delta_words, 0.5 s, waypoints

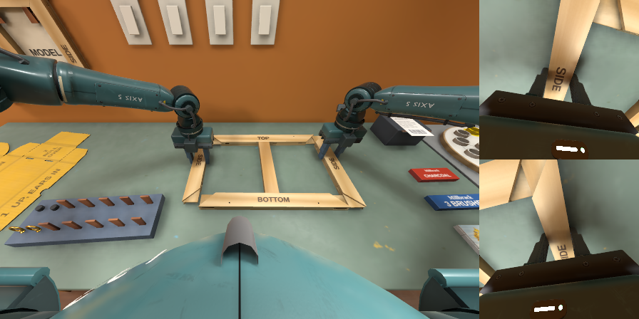R 310 396 390, 0 100 0, 100 0 3, 42. L -135 397 368, 0 100 0, 100 0 -1, 42. Base. Head 0 47. Camera 1215, 0 73 68, 100 0 0

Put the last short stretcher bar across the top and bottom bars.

R left 5 down 3 near 1 cw 2 close 10 L right 5 down 4 near 18 cw 2 close 10 B500500500
